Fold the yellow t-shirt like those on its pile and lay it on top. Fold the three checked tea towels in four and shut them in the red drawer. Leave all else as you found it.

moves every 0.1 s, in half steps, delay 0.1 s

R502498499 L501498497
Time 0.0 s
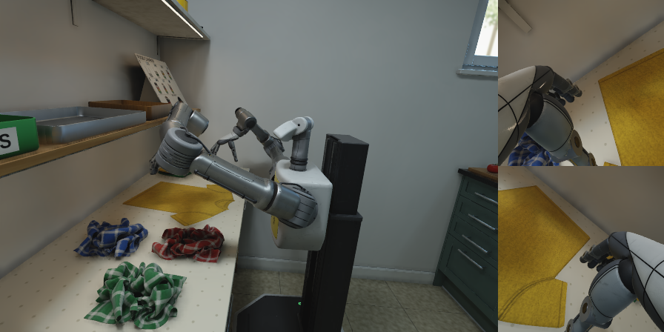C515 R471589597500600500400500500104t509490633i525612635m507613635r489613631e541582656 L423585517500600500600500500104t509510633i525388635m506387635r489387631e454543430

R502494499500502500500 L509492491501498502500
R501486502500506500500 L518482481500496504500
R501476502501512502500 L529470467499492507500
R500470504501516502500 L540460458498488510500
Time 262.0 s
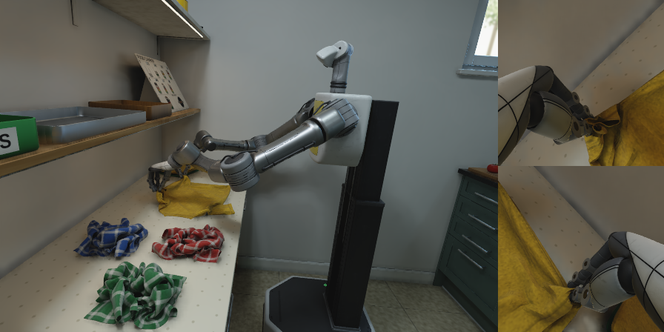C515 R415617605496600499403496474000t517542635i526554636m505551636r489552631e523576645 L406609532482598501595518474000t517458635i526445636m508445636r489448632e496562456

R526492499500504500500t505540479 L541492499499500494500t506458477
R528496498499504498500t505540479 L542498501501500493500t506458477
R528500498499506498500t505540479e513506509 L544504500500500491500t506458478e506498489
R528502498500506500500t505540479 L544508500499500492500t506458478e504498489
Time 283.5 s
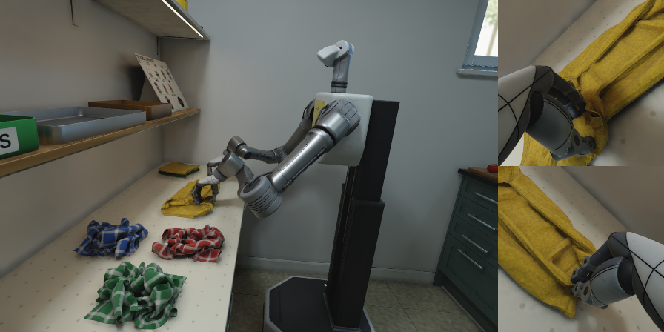C515 R458622605497600499401497487000t519550633i528560637m507547631r489552631e557593656 L457625537495600501597505476037t514476634i525423635m507422635r489422631e513578446

Rt504532481 Lt501494500i500505500m500505500r500505500
Rt504532481 Lt502491500i500508500m500508500r500508500
Rt504532481 Lt502488500i500511500m500510500r500510500
Rt504533481 Lt502488500i500512500m500511500r500511500
Rt504533481 Lt501490497i499506498m500503499r500505500
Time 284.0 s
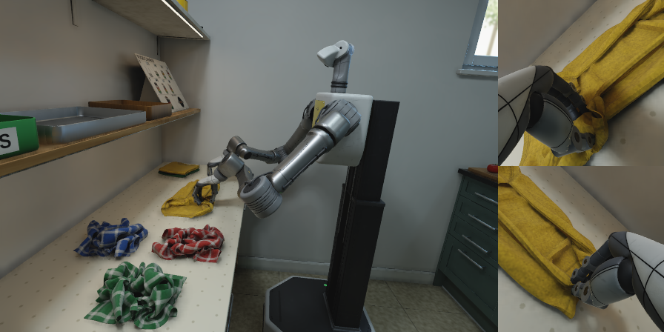C515 R458622605497600499401497487000t519550633i528560637m507547631r489552631e557593656 L457625537495600501597505476024t515470635i525429636m507430635r489430631e513578446

Rt504532481 Lt503475491i498515495m500508497r500505500
Rt504532481 Lt504464483i497521491m499511495r500505500
Rt504532481 Lt504468484i497520492m499512496
Rt504533481 Lt504469484i497519492
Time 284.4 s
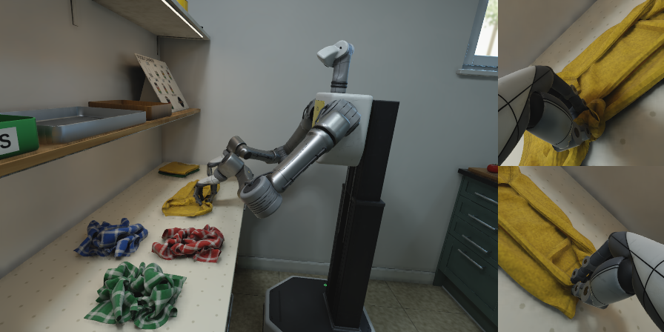C515 R458622605497600499401497487000t519550633i528560637m507547631r489552631e557593656 L457625537495600501597505476005t517458632i525437634m507436634r489438631e513579446

Rt504533481 Lt503471486i498518493m500509497
Rt504532481 Lt503473487i499517493
Rt504532481 Lt502475489i498516494m500508497
Rt504532481 Lt502478491i498514495r500501500
Rt504533481 Lt502481493i498512496m500507498
Rt504533481 Lt501483493i498511496m500506498
Rt504532481 Lt501484494i498510497r500502500
Rt504532481 Lt501486495i499509497m499505498
Rt504532481 L501502497t501488496
Rt504533481 Lt501487495
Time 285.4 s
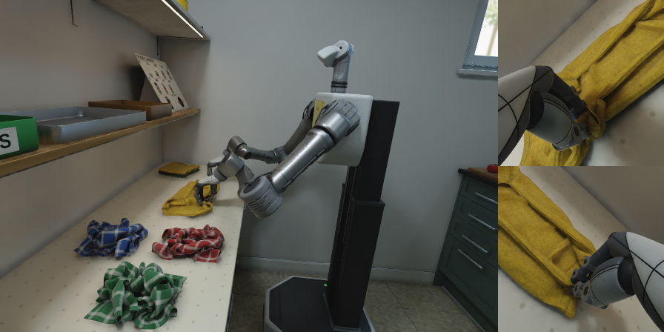C515 R458622605497600499401497487000t519550633i528560637m507547631r489552631e557593656 L457625537495600501597505476005t517459633i525437635m506437635r489442632e513579446

Rt504533481 Lt502476490i498514495m500508497
Rt504532481 Lt504466482i497521491m500511495
Rt504532481 Lt504465482
Rt504532481 Lt504466482
Rt504533481 Lt504466482m499512495
Rt504533481 Lt504465482
Rt504532481 Lt504465482r500502499
Rt504532481 Lt504465482
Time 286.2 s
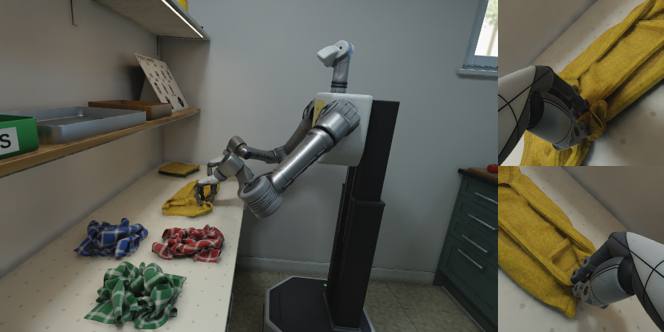C515 R458622605497600499401497487000t519550633i528560637m507547631r489552631e557593656 L457625537495600501597505476004t517458633i528439635m506437635r489442632e513578446

Rt504532481 L502498499t504465482i493520491m500513495
Rt504533481 L502496499t504465482
Rt504533481 L501494497t504465482
Rt504532481 L500486496t504465482i500523490
Rt504532481 L498480496t504465482
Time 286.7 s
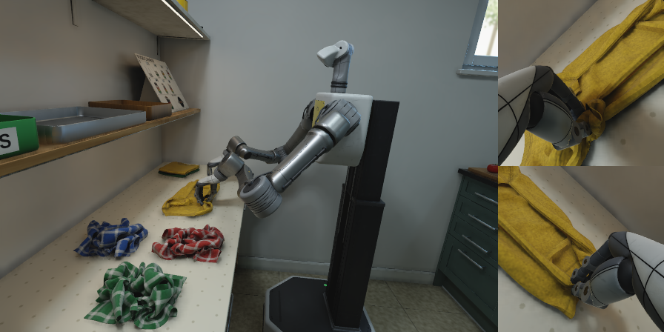C515 R458622605497600499401497487000t519550633i528560637m507547631r489552631e557593656 L457624537495600501597505476003t517457633i520437635m507438635r489443631e513578446

Rt504532481 L497478499t504465482
Rt504533481 L496480500502502499500t504465482
Rt504533481 L492482497t504465482m499512494
Rt504532481 L488484497501500502500t504465482
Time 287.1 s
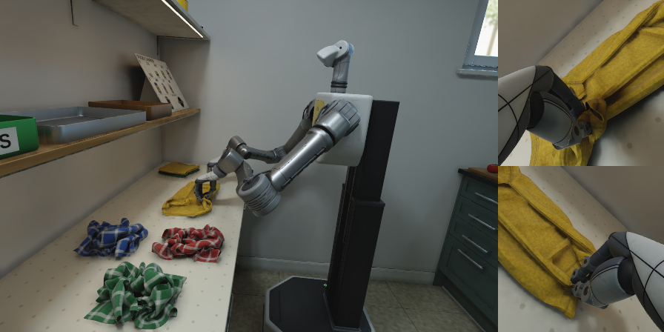C515 R458622605497600499401497487000t519550633i528560637m507547631r489552631e557593656 L456620537495600501597505475003t517457633i521437635m507438635r489443631e512576445

Rt504532481 L486488498t504465482
Rt504532481 L484492499t504465482
Rt504533481 L484494499t504465482
Rt504533481 L488496499t504465482
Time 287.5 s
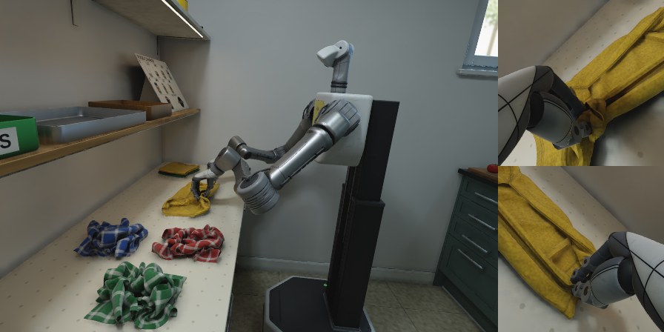C515 R458622605497600499401497487000t519550633i528560637m507547631r489552631e557593656 L452618536495600501597505475003t517457633i521437635m506438635r489443631e510575446

Rt504532481 L495498498t504465482
Rt504532481 Lt504465482
Rt504532481 Lt504465482
Rt504533481 Lt504465482r500501500
Rt504533481 Lt504465482
Rt504532481 L505498498t504465482
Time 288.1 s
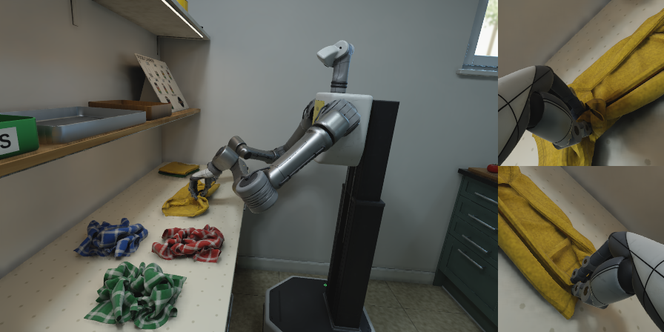C515 R458622605497600499401497487000t519550633i528560637m507547631r489552631e557593656 L450618536495600502597506475003t517457633i521437635m506438635r489444631e509574446

Rt504532481 L508500499t504465481
Rt504532481 L513504500t504465481
Rt504533481 L516506501t504465482
Rt504533481 L516508501499498498500t504465482
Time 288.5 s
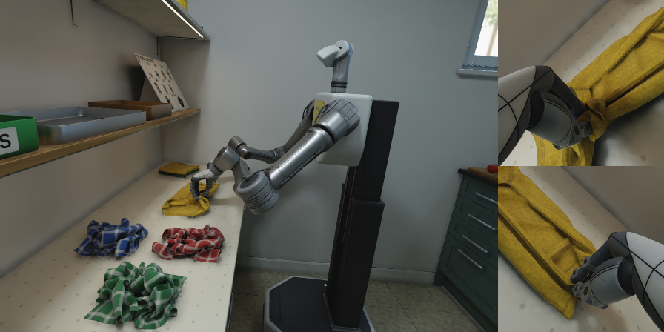C515 R458622605497600499401497487000t519550633i528560637m507547631r489552631e557593656 L452618536495600501597505475003t517457633i521437635m506438635r489444631e510575446

Rt504532481 L515510500t504465481
Rt504532481 L513512500500500500500t504465481e502502499
Rt504532481 L509514500t504465481
Rt504533481 L506512499t504465481
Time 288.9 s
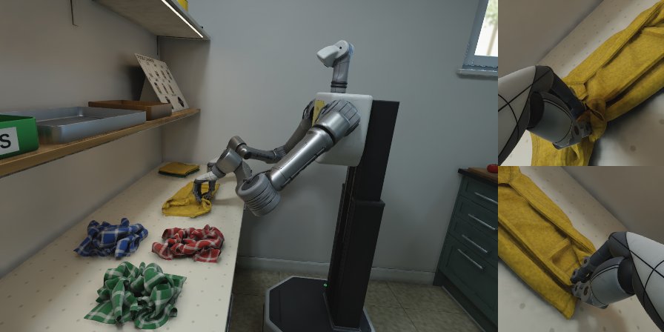C515 R458622605497600499401497487000t519550633i528560637m507547631r489552631e557593656 L455621537495600501597505476003t517457633i521437635m506438635r489444631e511576446

Rt504533481 L504508500t504465481
Rt504532481 L504504500t504465481
Rt504532481 Lt504465481
Rt504532481 Lt504465481
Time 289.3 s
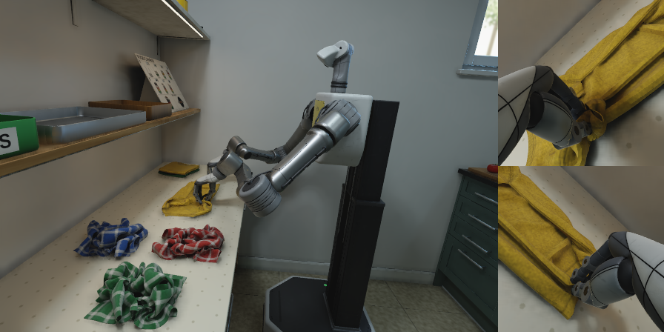C515 R458622605497600499401497487000t519550633i528560637m507547631r489552631e557593656 L456623537495600501597505476003t517457633i521437635m506438635r489444631e512577446

Rt504533481 Lt504465481
Rt504533481 Lt504465481
Rt504530483i492474488m499498499r500501500 Lt504467483i500522491m500511495r500499500
Rt501514492i495487494m500506501r500508501 Lt501484493i501509496m500501498r500491501
Rt498491500i498505499m501515503r500517500 Lt498509500i502491500m500488500r500481501
Rt496479502i498512498m501519504r500519500 Lt496522501i500482500m500486500r500478500
R502500499500498500500t496475503i498513498m501522505 Lt496524501i501482500m500484500
